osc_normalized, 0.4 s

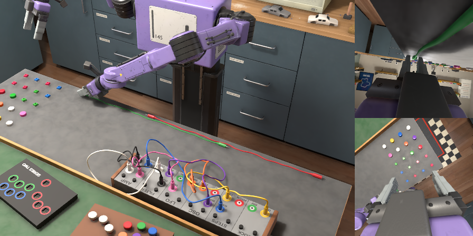R 355 -474 244, 39 -19 -90, -43 -90 0, 94. L 341 -284 20, -4 -82 -57, 100 -4 0, 20. Base. Camera 1394 691 972, -70 -37 -62, -46 89 0

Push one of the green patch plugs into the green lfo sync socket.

[0.000, 0.000, 0.000, 0.000, 0.000, 0.000, -1.00, -0.001, 0.001, -0.003, 0.000, 0.000, 0.000, 1.00, 0.000, 0.000, 0.000]
